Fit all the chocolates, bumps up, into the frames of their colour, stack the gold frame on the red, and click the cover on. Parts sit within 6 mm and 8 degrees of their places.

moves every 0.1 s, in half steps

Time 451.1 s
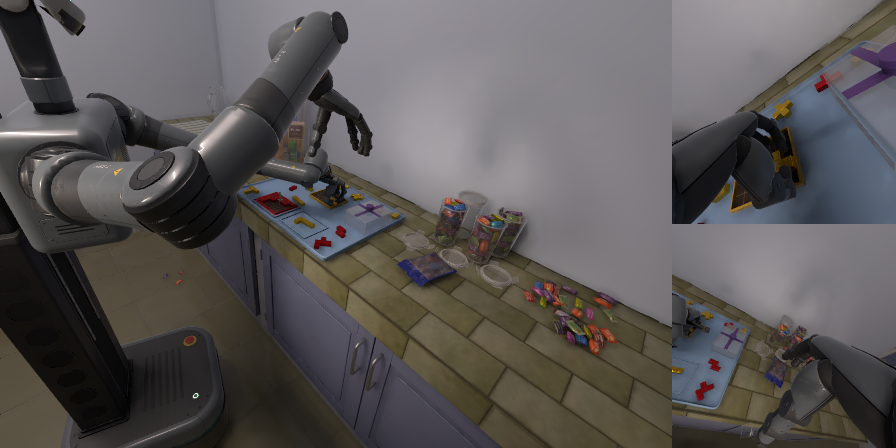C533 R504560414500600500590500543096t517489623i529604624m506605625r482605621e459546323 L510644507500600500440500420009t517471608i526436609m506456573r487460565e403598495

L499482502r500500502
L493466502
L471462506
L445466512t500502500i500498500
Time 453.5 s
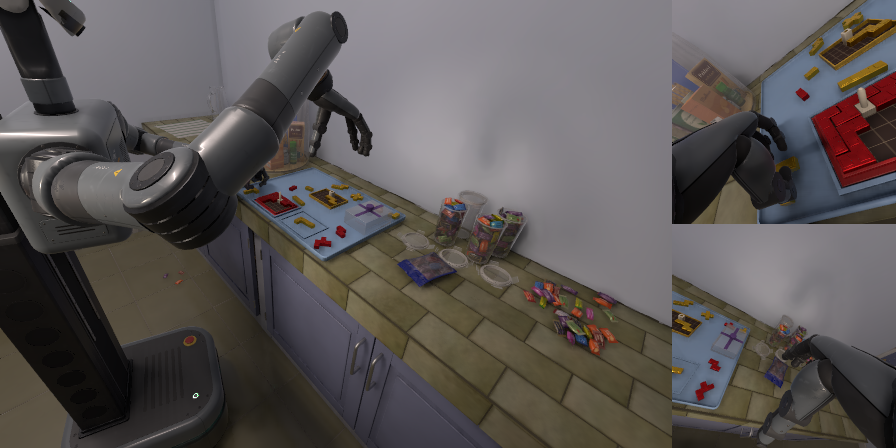C533 R504560414500600500590500543096t517489623i529604624m506605625r482605621e459547324 L431643525500600500442500418011t517473608i526434609m506456575r487460566e326601518

L501514498
L500512500
L499510502
L500506500
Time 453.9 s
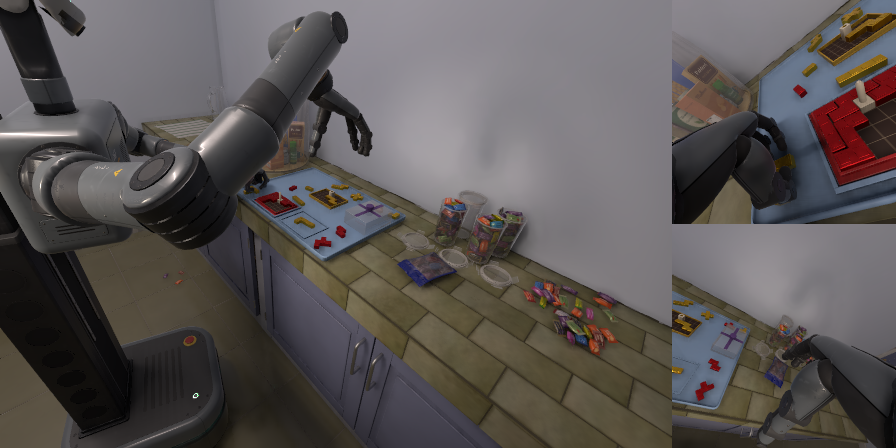C533 R504560414500600500590500543096t517489623i529604624m506605625r482605621e459547324 L431645525500600500443500418011t517473608i526434609m506456575r487460566e326602517

hold
hold
Lt500497500i500503500
Lt500495500i499505500
Li500505500
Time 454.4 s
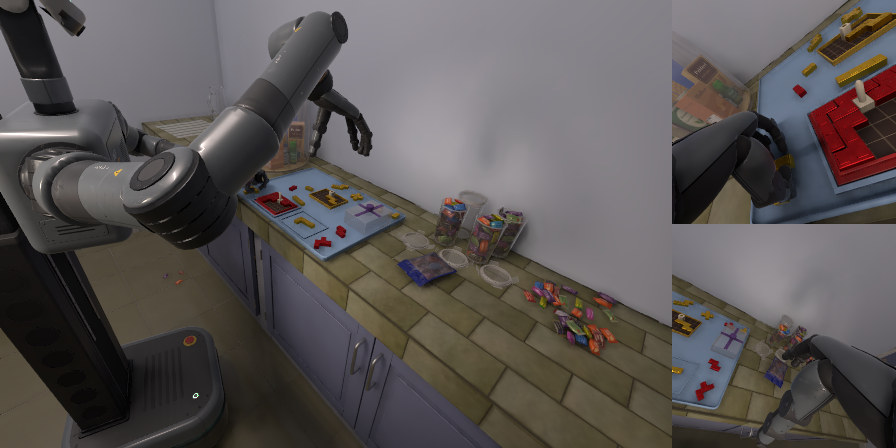C533 R504560414500600500590500543096t517489623i529604624m506605625r482605621e459547324 L431646525500600500443500418007t517471608i525437609m506456575r487460566e326602517

Li500505500
Li500505500
Lt500499500i500505500
Lt500501499i500502498
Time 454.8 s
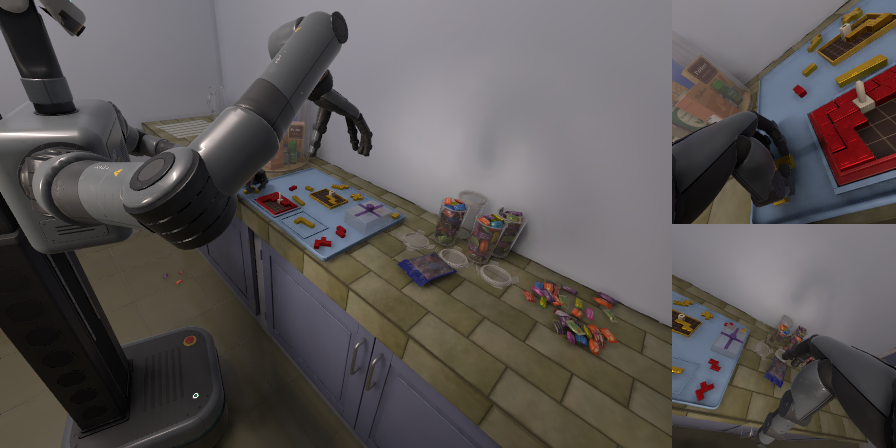C533 R504560414500600500590500543096t517489623i529604624m506605625r482605621e459547324 L431645525500600500443500418003t517469608i525441610m506456575r487460566e326602517

Lt501499498i500503497m500500498r500500498
L498502499i500502498m500500497r500500497
Lt501495499i500505499m500500497
Lt501494499m500500497r500500497
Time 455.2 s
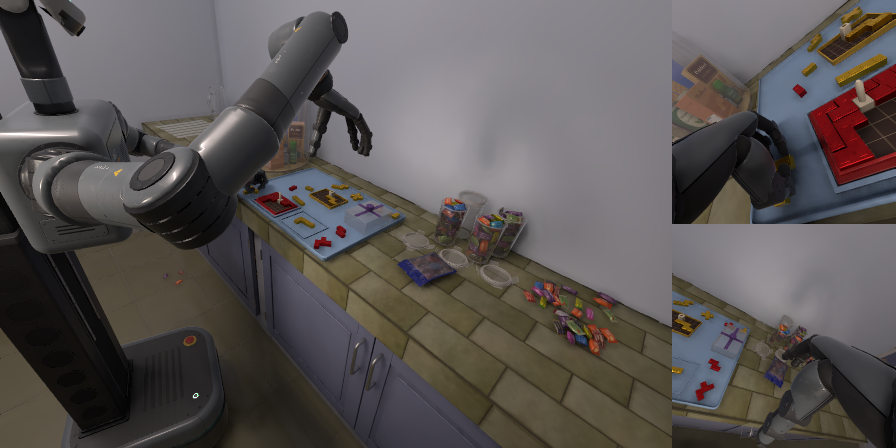C533 R504560414500600500590500543096t517489623i529604624m506605625r482605621e459547324 L431646525500600500443500418004t517470607i525442608m506456572r487460564e326602517

Lt501493498i500506498m500500497r500500497
Lm500500497r500500497
Lt501492497i500507497m500500497r500500497
Li499507496m500500497
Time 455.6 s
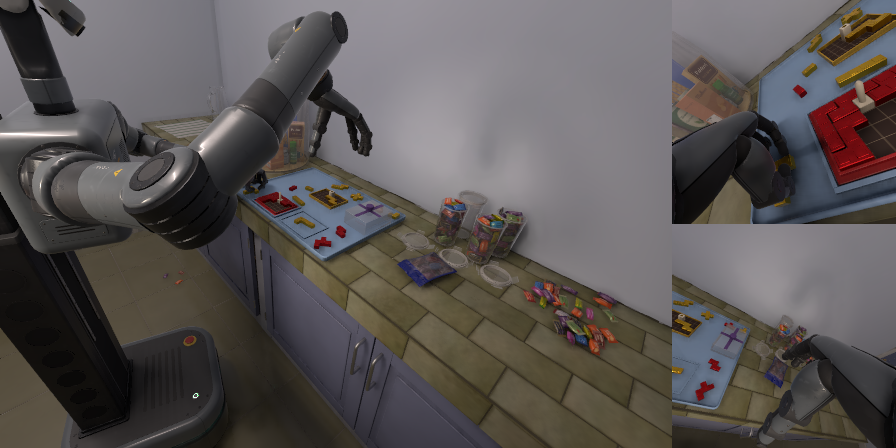C533 R504560414500600500590500543096t517489623i529604624m506605625r482605621e459547324 L431645525500600500443500418003t517469608i525442609m506456568r487460560e326602517

L500498500m500500497r500499498
L500480500
L502460501i499508496m500499498r500499498
L508452503500504500500e508480513
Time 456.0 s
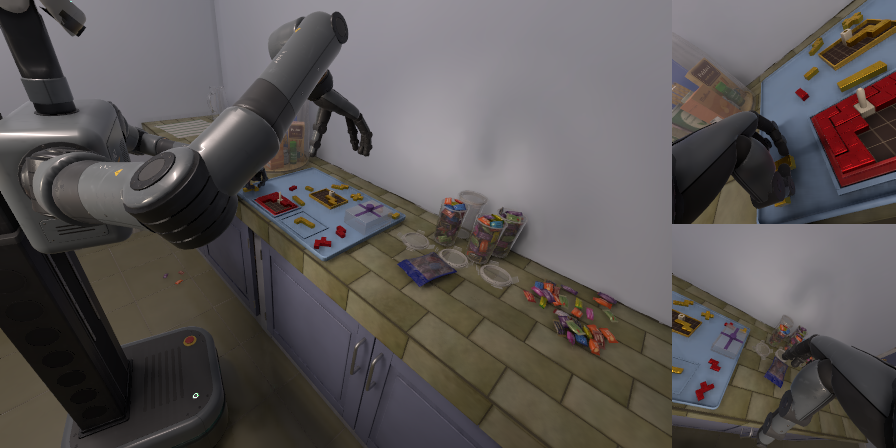C533 R504560414500600500590500543096t517489623i529604624m506605625r482605621e459547324 L431641525500600500443500418003t517469608i525442609m506456565r487459558e326601518

L519456509500510500500
L547472524500522500500t501491496m500500499r500499499
L572492540500534500500
L591500552500544500500
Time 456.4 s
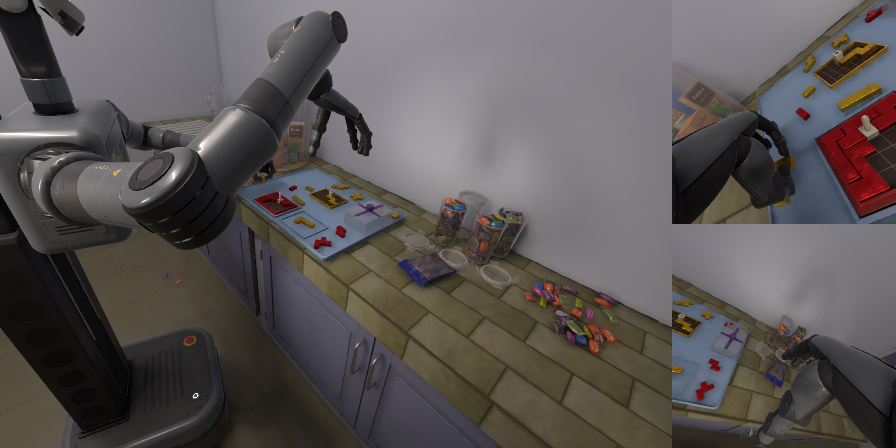C533 R504560414500600500590500543096t517489623i529604624m506605625r482605621e459547324 L440635530500600500430500428004t517469608i525442609m506455564r486458556e333598521

L605500559500552500500
L610500560500554500500
L610500560500554497500
L605500559500552497500
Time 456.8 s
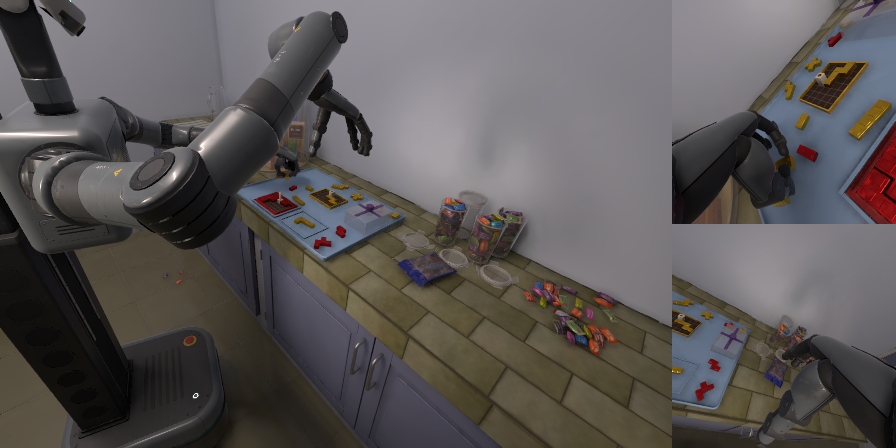C533 R504560414500600500590500543096t517489623i529604624m506605625r482605621e459547324 L464635543499600500408499461004t517469608i525442610m506455564r486457556e352596524

L594502554500548497500
L573508539501536498500
L547518524502522497500
L522530511502512497500
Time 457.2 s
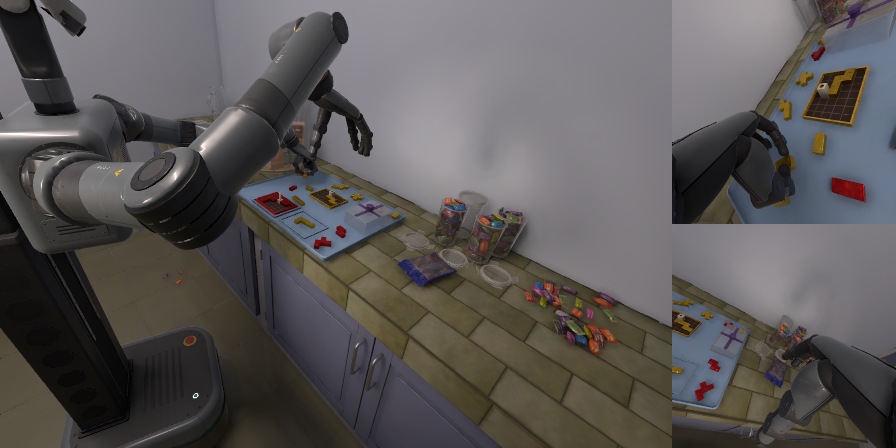C533 R504560414500600500590500543096t517489623i529604624m506605625r482605621e459547323 L480637551500600500401500488004t517469608i525442610m506455564r486457556e371593521

L505536504
L499524502
hold
hold
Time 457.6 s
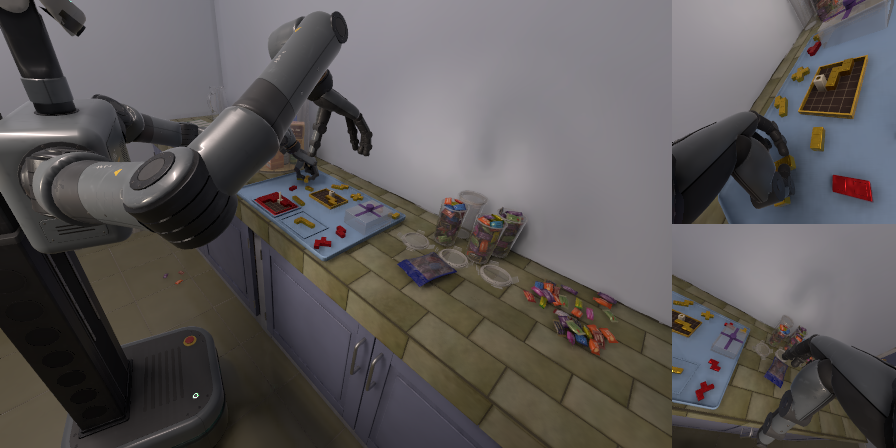C533 R504560414500600500590500543096t517489623i529604624m506605625r482605621e459547324 L481642552500600500401500490004t517469608i525442610m506455564r486457556e372595520

hold
L500500500
L500504500
L500508500
L498510499
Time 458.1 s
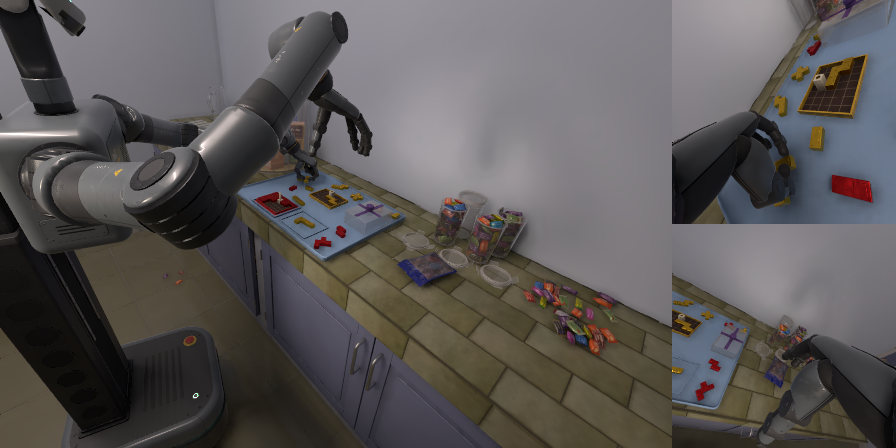C533 R504560414500600500590500543096t517489623i529604624m506605625r482605621e459547324 L481643552500600500401500490004t517469608i525442610m506455564r486457556e372595520

L498508499
L500506500
hold
hold
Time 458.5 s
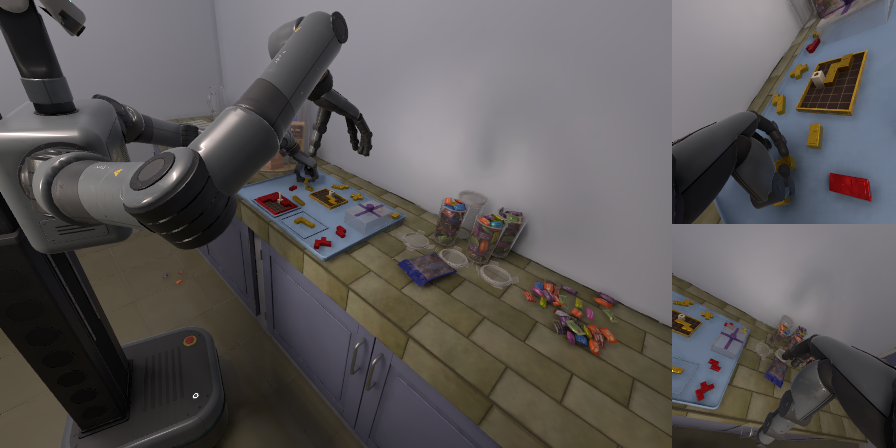C533 R504560414500600500590500543096t517489623i529604624m506605625r482605621e459547324 L481645552500600500401500490004t517469608i525442610m506455564r486457556e372596520

hold
L500500500t501496498i500504498
Lt499500500i500501500
Lt500501500i500499500
Lt500502500i500498500
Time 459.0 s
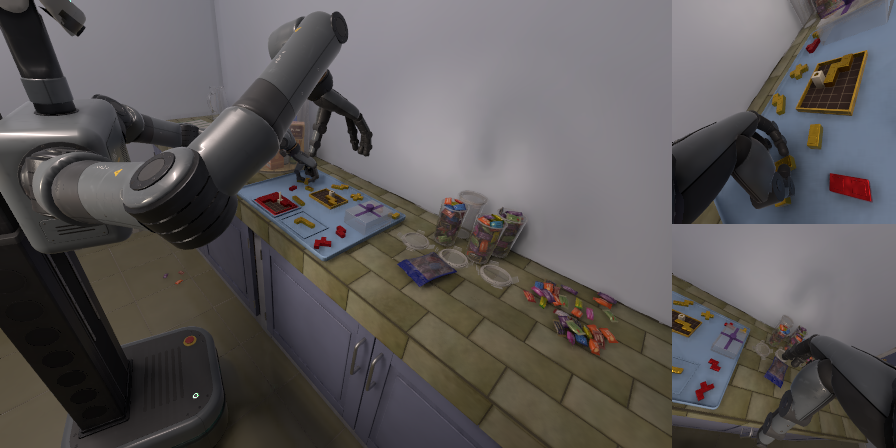C533 R504560414500600500590500543096t517489623i529604624m506605625r482605621e459547324 L481645552500600500401500490004t517470608i525442610m506455564r486457556e372596520

Lt500503500i500497500
Lt501504500i501493500m500501505r500502504
Lt501501500m500502507r500501505
Lm500500508r500501505
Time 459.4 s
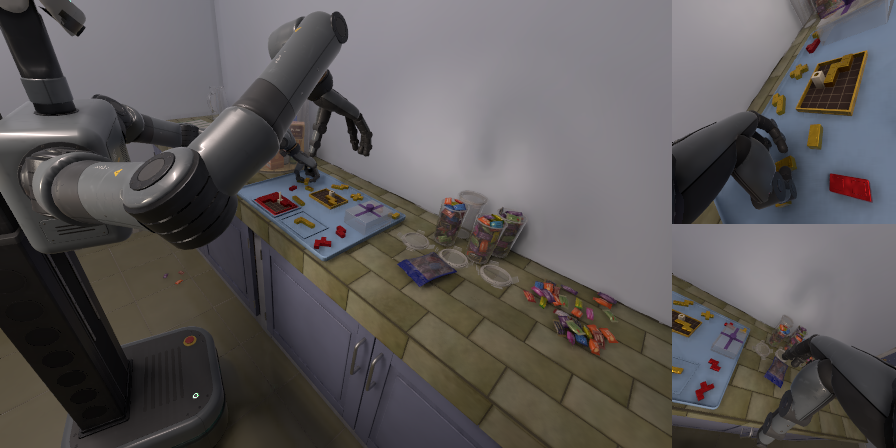C533 R504560414500600500590500543096t517489623i529604624m506605625r482605621e459547324 L481645552500600500401500490010t517473608i525436610m506457568r487459560e372596520

Lm500499506r500501506
Lm500499504r500501505
L498490499
L500474500500498500500m500500501r500500502
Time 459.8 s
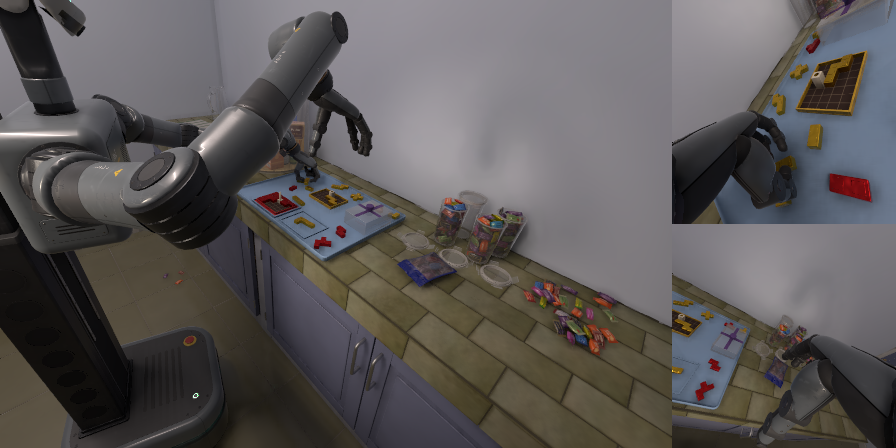C533 R504560414500600500590500543096t517489623i529604624m506605625r482605621e459547324 L481644552500600500401500490010t518472608i526435610m506456574r487460566e372596520

L499462502500490500500
L497460500500478500500
L496468502500464500500t500501500i500499500
L494478505500450500500e489498505
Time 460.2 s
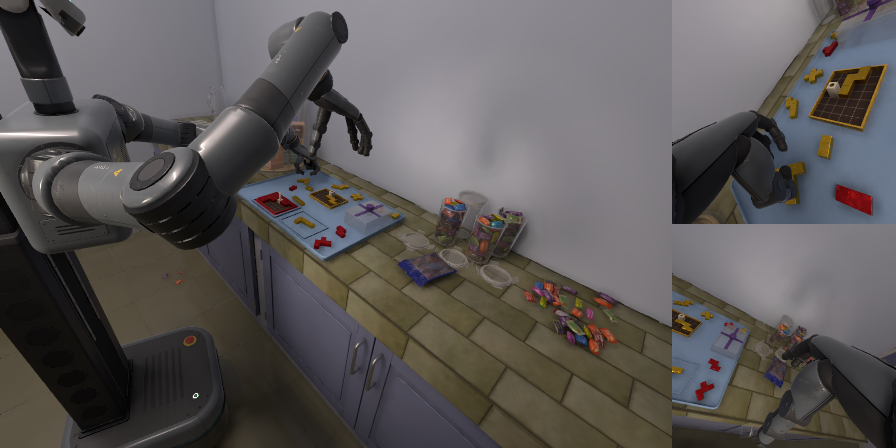C533 R504560414500600500590500543096t517489623i529604624m506605625r482605621e459547324 L480636552500600500404500473010t518472608i526434610m506456574r487460567e370594521

L492490504500440500500
L492496504500436500500
L492500504500434500500
L491500506500432500500
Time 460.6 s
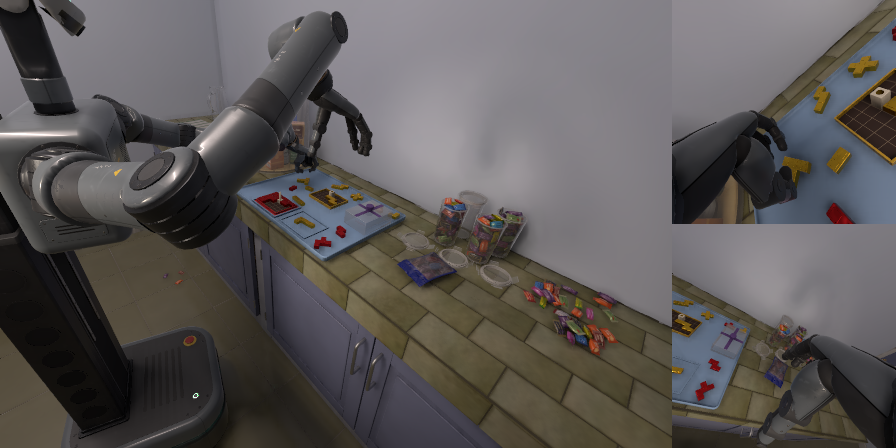C533 R504560414500600500590500543096t517489623i529604624m506605625r482605621e459547324 L478635553500600500427500432011t517473608i526434610m506456574r487460567e371596520

L491500506500432500500
L492500507502434501500
L492500507502434501500
L491502506502434501500
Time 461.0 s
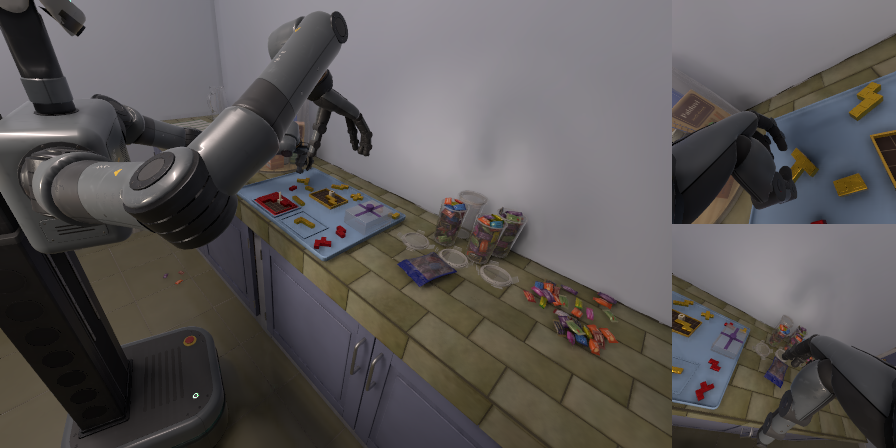C533 R504560414500600500590500543096t517489623i529604624m506605625r482605621e459547324 L476635555500600500469500405011t518473608i526434610m506456574r487460567e379599516

L492510504502438501500e548494475
L493520502500448500500
L495526504500464500500
L496532502500482500500
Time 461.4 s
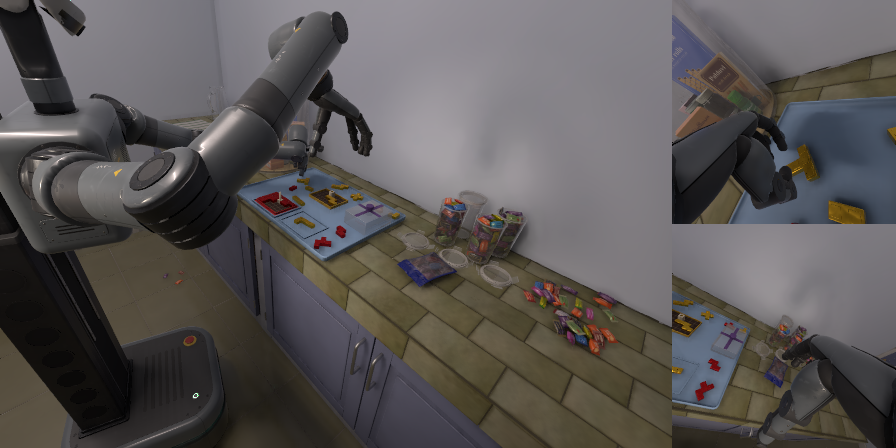C533 R504560414500600500590500543096t517489623i529604624m506605625r482605621e459547323 L475639556500600500508500400011t518473608i526434610m506456574r487460567e387598510

L499526502500494500500
L500514500500498500500
hold
hold
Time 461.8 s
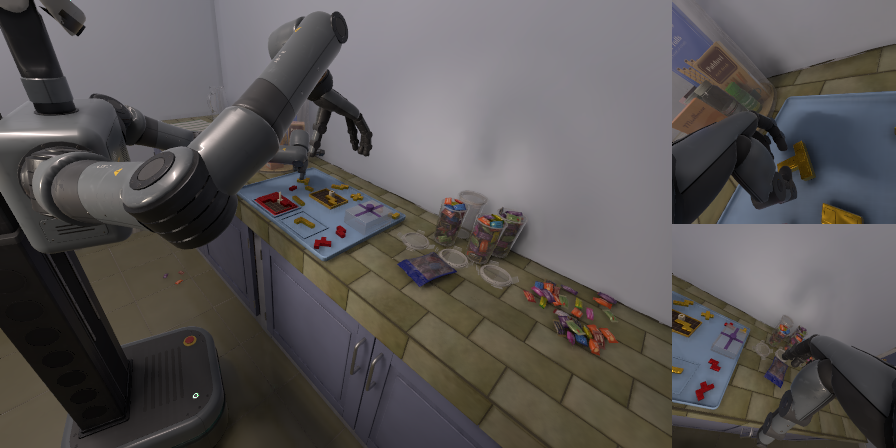C533 R504560414500600500590500543096t517489623i529604624m506605625r482605621e459547324 L475642556500600500511500401011t518473608i526434610m506456574r487460567e388599509

hold
L499506502
L499512502
L499514502
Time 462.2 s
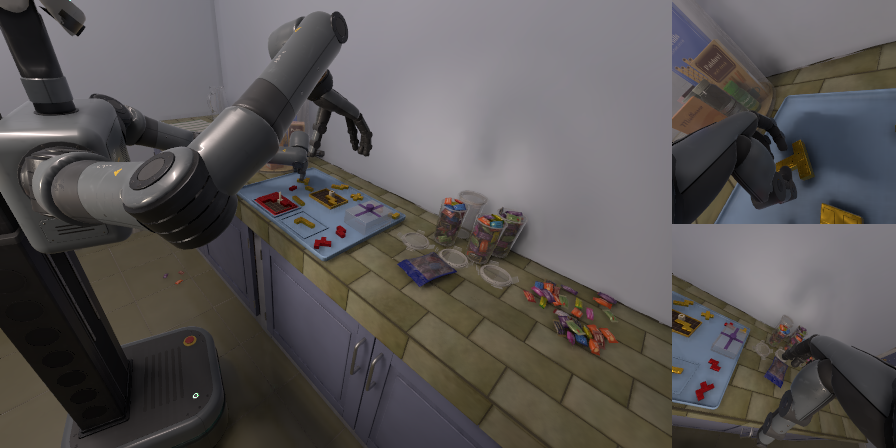C533 R504560414500600500590500543096t517489623i529604624m506605625r482605621e459547324 L475644556500600500511500401011t518473608i526434610m506456574r487460567e388600509

L500514500
L498512499
hold
L499502502
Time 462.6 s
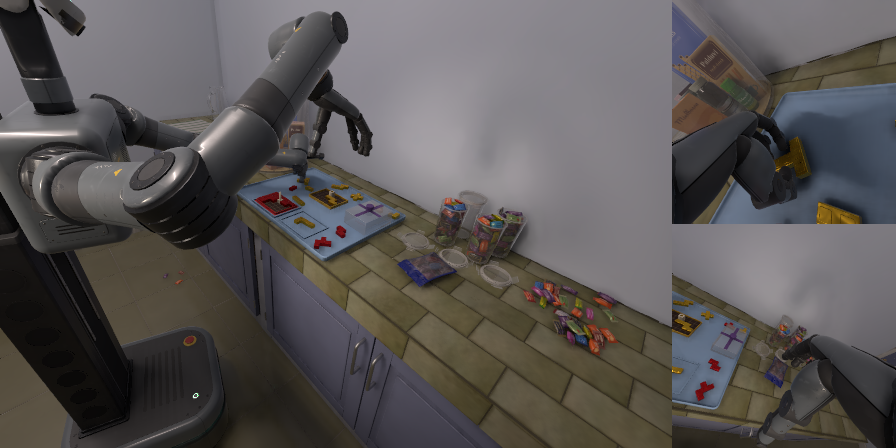C533 R504560414500600500590500543096t517489623i529604624m506605625r482605621e459547324 L475646556500600500511500401011t518473608i526434610m506456574r487460567e388600509

Lt500497500i500504500
Lt500495500i500506500
Li500506499
Li500506499
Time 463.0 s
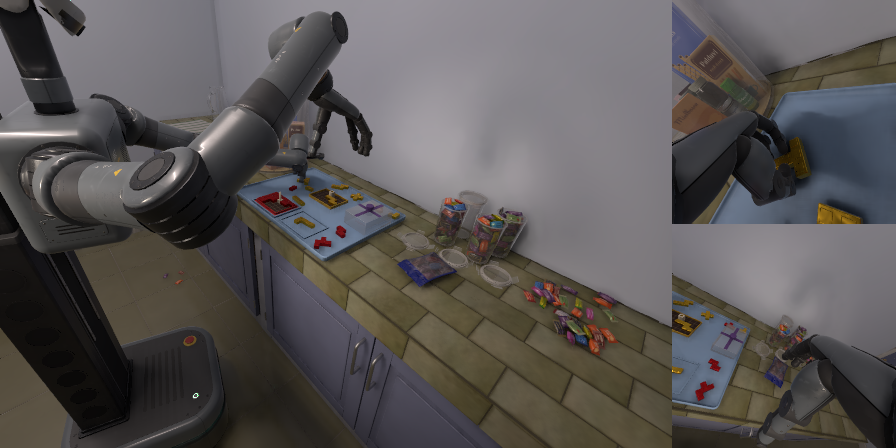C533 R504560414500600500590500543096t517489623i529604624m506605625r482605621e459547324 L475646556500600500511500401005t518469608i525439609m506456574r487460567e388600509

Li500506500
Lt500502499i500502499
Lt501499498i500503498m500500498r500500498
Lm500500497r500500497
Lt501495499i500503499m500500497r500500497
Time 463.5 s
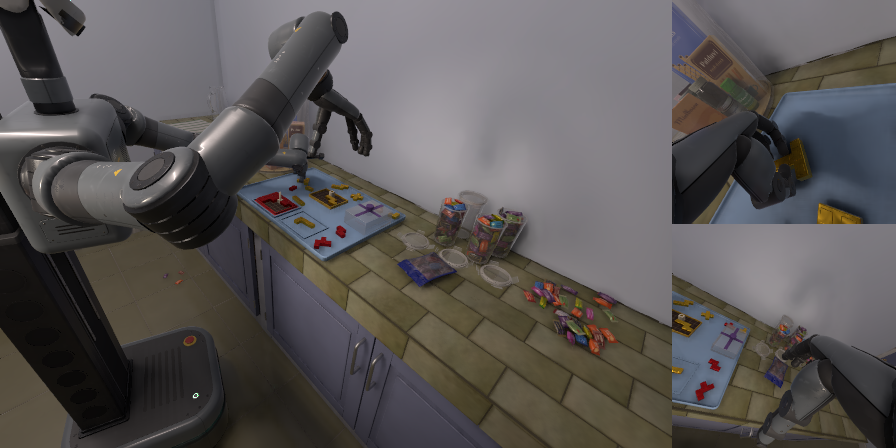C533 R504560414500600500590500543096t517489623i529604624m506605625r482605621e459547324 L475646556500600500511500401004t518470607i525442609m506456573r487460565e388600509

Lm500500497r500500497
Lt500495499i500504499m500500497r500500497
Lt500495498i500505497m500500497
L500502500t500494498i499506497m500500497r500499498
